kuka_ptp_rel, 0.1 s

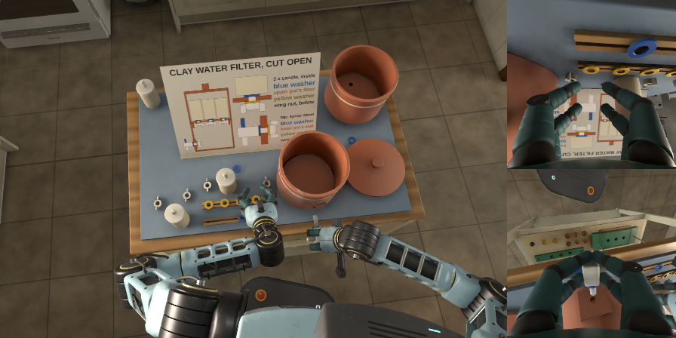R joints 31 32 -72 122 -142 82 154, 307 -1 885, 9 28 -96, -26 93 25, 0, tips 19 -5 130, 19 8 131, -19 18 131, -19 -18 131. L joints 5 43 -60 126 -26 -88 -1, 395 196 890, 71 29 -64, -38 93 1, 28, tips 18 22 131, 19 -22 131, -19 -22 131, -19 22 131. Torso joints 790. Base. Camera 122 144 1941, 31 7 -95, 20 -98 0

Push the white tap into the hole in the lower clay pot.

L: PTP_REL {A1 -0.11, A2 -0.25, A3 -0.17, A4 -0.81, A5 -0.33, A6 0.52, A7 0.39}
